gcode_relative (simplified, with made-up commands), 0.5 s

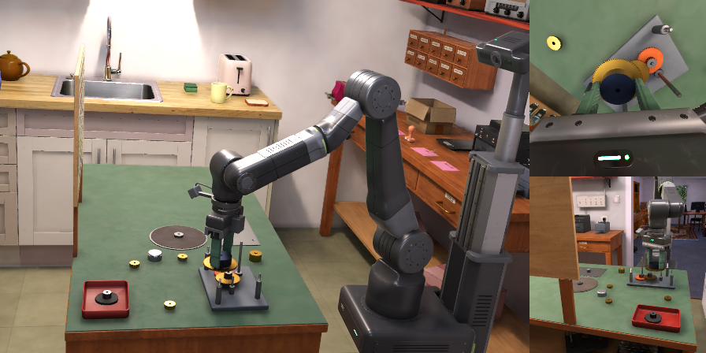R 542 74 99, 1 0 -100, -52 -85 0, 52. Base. Camera 733 1509 798, -18 -93 -32, -98 15 10

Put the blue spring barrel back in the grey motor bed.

G91 G1 X-26.1 Y21.6 Z-11.1 A0.0 B0.0 C1.0 S37.3
